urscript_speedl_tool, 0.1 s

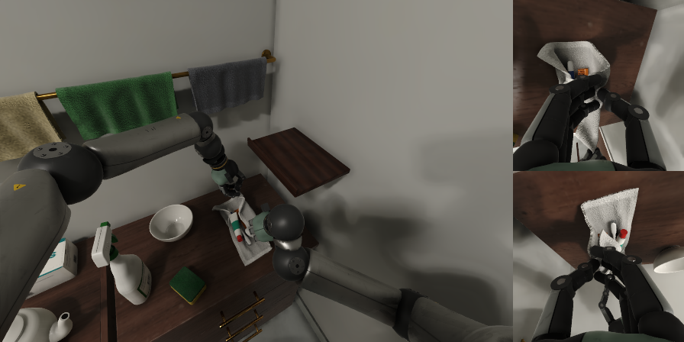R 18 572 371, -19 85 50, -92 2 -38, 1, tips 0 -7 146, 23 -2 145, 0 12 149, -23 -2 145. L -77 571 533, 26 95 16, 84 -31 46, 2, tips 0 7 143, 23 -4 145, 0 -12 147, -23 -4 144. Base. Head -8 42. Camera 706, 0 67 74, 100 0 0

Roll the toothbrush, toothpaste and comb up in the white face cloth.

speedl(in_tool([-0.013, 0.019, -0.045, -0.02, -0.08, -0.09]), a=5) # right
rq_move(255) # right
set_thumb([0.000, 0.000, 0.000]) # right
set_index([0.000, 0.000, 0.000]) # right
set_middle([0.000, 0.000, 0.000]) # right
set_ring([0.000, 0.000, 0.000]) # right
speedl(in_tool([0.007, -0.014, -0.041, 0.09, 0.04, 0.01]), a=5) # left
rq_move(255) # left
set_thumb([0.000, 0.000, 0.000]) # left
set_index([0.000, 0.000, 0.000]) # left
set_middle([0.000, 0.000, 0.000]) # left
set_ring([0.000, 0.000, 0.000]) # left
set_base([0.000, 0.000, 0.00])
set_head([0.00, 0.00])
